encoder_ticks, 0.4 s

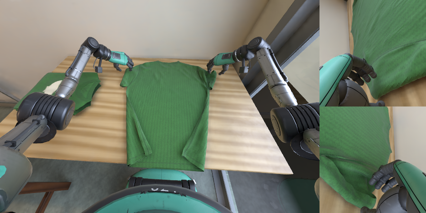R joints 64 28 -24 51 65 -70 -77, 701 -298 845, 31 -14 -94, 39 92 -1, 44, tips 15 18 124, 21 76 125, 4 76 125, -13 76 121, -28 79 110. L joints 64 24 -23 49 65 -69 -90, 714 255 838, 42 10 -90, -22 98 0, 45, tips 15 -17 124, 21 -77 125, 4 -77 125, -13 -77 122, -28 -79 109. Torso joints 215. Base. Head 3 46. Camera 148 4 1253, 57 4 -82, 5 -100 -1
2779,2369,1773,2624,2787,1247,1170,44,15,18,124,21,76,125,4,76,125,-13,76,121,-28,79,110,2778,2316,1786,2601,2791,1261,1028,45,15,-17,124,21,-77,125,4,-77,125,-13,-77,122,-28,-79,109,215,0,0,2048,2081,2568

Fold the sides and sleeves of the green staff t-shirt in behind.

2785,2350,1773,2561,2796,1268,1111,44,15,18,124,21,76,125,4,76,125,-13,76,121,-28,78,110,2778,2301,1786,2562,2792,1285,999,46,15,-16,124,21,-77,125,4,-77,125,-13,-77,122,-28,-79,109,215,0,0,2048,2081,2568
